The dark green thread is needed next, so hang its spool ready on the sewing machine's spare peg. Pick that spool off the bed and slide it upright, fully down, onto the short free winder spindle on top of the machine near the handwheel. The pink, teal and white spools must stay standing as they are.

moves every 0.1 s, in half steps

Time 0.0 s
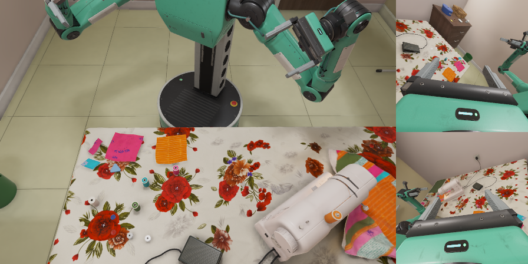C557 R429588402557530423419536454110e366649482 L557603380412530464454460579110e629673420

R499498502 L499498502
L492504497
L484514492499500497500
L468528482498502493500
L455542473497502490500
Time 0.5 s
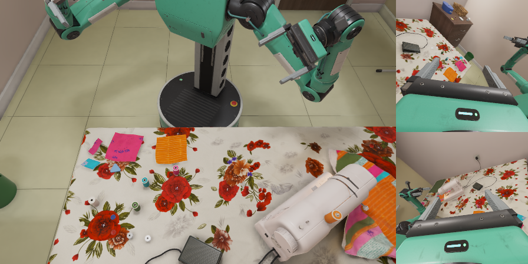C557 R429588401557530423419536454110e366649481 L553606377412532464454462580110e629674421

L443554464497504490500
L436562459497504490500
L432566454496504488500
L430568453496502488500
L430570453496502488500
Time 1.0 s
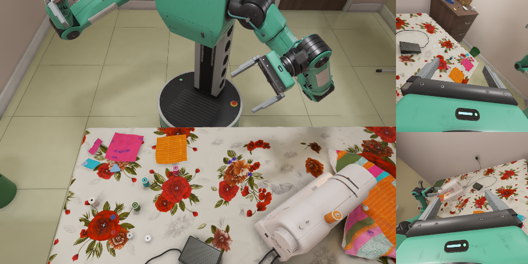C557 R429588401557530423419536454110e366649481 L534625364415540466453469583110e629673420

L431568455495504485494
L430568453495504485500
L430568453496502488489
L432568454496502488500
L432568454496504488495
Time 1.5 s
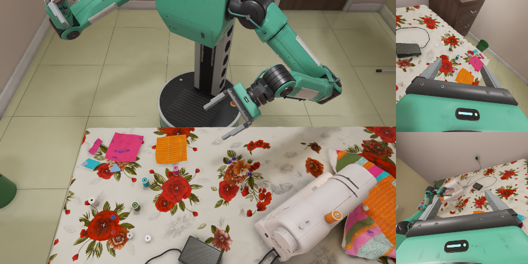C557 R429588401557530423419536454110e366649481 L514644351419549468453478586093e629664410

L434568454496504488500
L434568454496504488494e440522450
R500498504 L432568454496502488500
L429568455496502488494
L431568455496504488500
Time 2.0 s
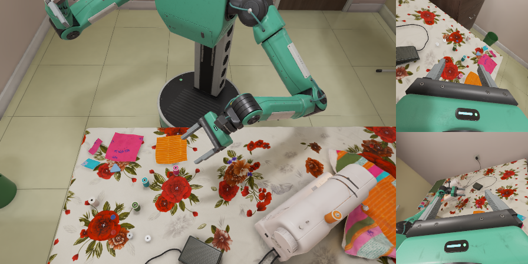C557 R429588402557530423419536454110e366649482 L496663338424557469454486588081e613669398

L432568454496504488494
L432568454496504488500
L431570455496504488494
L431570455497504486500
L434570454496502488495
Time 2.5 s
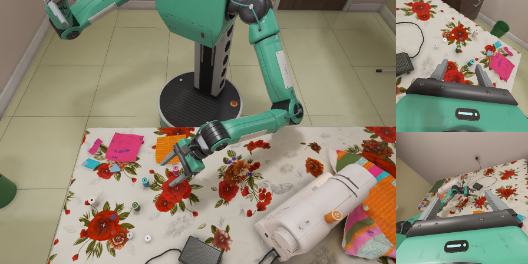C557 R429588402557530423419536454110e366649482 L477683326430565471457494590064e592677389

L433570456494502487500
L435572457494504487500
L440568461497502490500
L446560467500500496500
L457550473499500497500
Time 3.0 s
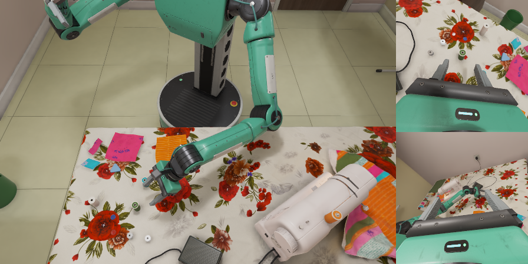C557 R429588402557530423419536454110e366649482 L460702315435570471459500591064e572680385

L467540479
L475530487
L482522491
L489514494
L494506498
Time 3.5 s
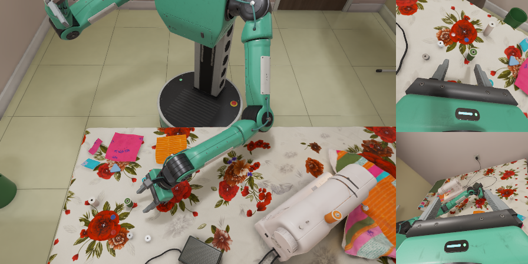C557 R429588402557530423419536454110e366649482 L455709312435570470458500591064e564681385

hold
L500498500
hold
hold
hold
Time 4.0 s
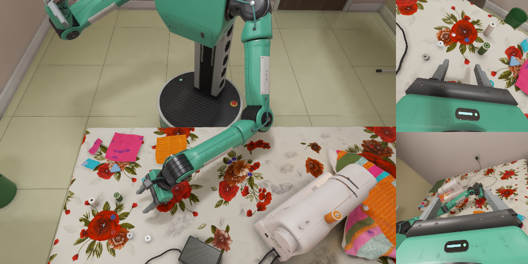C557 R429588402557530423419536454110e366649482 L454709312435570470458500591064e564681385

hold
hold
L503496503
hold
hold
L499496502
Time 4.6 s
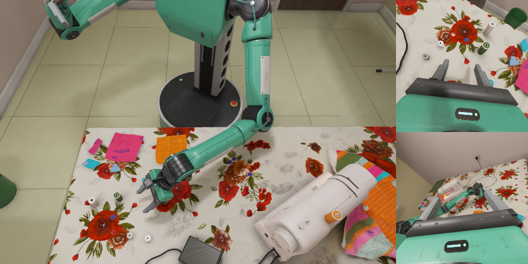C557 R429588402557530423419536454110e366649482 L455709312435570470458500591064e564681385

L486494508
L474494514501498498500
L463492520501496496500
L455492524501496496500
L450492524501496496500
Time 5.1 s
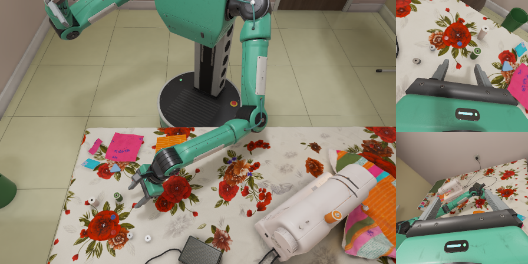C557 R429588402557530423419536454110e366649482 L446708317437572469456500590064e558681385

L448494526503494497496e447504504
L449500522503494497500e445504505
L451512516501496496492
L459526506
L467536498501500498496
